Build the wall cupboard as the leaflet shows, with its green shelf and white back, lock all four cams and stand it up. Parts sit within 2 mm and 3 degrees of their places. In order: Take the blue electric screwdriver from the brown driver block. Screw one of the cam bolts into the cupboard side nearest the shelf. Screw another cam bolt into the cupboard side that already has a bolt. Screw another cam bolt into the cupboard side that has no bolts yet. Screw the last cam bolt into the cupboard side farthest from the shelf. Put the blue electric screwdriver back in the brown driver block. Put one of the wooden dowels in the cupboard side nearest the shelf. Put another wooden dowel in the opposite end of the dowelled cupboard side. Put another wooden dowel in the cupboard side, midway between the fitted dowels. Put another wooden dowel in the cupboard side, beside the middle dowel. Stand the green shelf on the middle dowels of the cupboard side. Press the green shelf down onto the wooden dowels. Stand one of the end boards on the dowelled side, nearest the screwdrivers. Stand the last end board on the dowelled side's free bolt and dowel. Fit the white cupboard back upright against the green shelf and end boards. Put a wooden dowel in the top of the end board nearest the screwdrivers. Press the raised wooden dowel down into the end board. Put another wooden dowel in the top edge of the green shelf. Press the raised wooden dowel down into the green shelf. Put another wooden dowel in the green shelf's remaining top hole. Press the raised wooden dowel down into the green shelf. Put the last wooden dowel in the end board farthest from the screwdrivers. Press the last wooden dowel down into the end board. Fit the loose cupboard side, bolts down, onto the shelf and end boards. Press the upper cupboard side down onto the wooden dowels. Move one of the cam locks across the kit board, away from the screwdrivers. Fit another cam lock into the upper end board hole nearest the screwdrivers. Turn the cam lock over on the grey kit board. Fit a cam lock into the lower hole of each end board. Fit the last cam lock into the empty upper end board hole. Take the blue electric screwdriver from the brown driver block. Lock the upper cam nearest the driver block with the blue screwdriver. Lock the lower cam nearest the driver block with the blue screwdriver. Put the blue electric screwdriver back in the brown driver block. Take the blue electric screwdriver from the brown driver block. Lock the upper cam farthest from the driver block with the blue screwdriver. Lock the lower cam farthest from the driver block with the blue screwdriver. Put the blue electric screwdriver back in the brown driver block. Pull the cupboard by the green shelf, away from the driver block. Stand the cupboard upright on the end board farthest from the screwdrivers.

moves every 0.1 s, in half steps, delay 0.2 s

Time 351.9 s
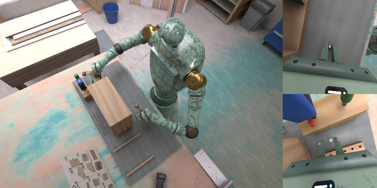C563 R416776404469594485457500590027e465743474 L508786346478592531583501556012e589737301

L500500500454500469500e401478518
L502500500454500469500
L502498502456500469500
L502498502454500469500
L500498500454500469500
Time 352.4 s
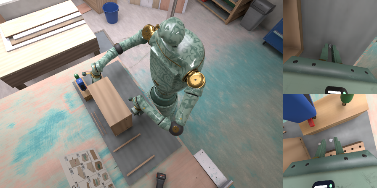C563 R416776404469594485457500590027e465743474 L508786346504600491583502556012e564731305

L502500500456500469500
L502500500456500469500
L502498502456500471500
L500498502458500472500
L500502500473500482500
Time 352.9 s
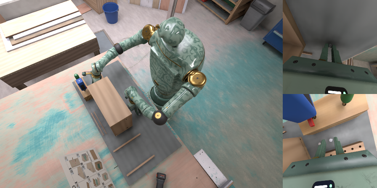C563 R416776404469594485457500590027e465743474 L508786346530583453583501556012e539719318

L500506500
L502508500
L502508500
L500506502e504514500
L500506502
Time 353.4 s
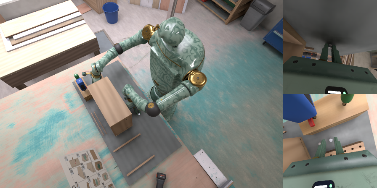C563 R416776404469594485457500590027e465743474 L508787346539571441583501555012e529716330

hold
hold
hold
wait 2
R500510500 L502502502500500502515
R500524500 L502500502
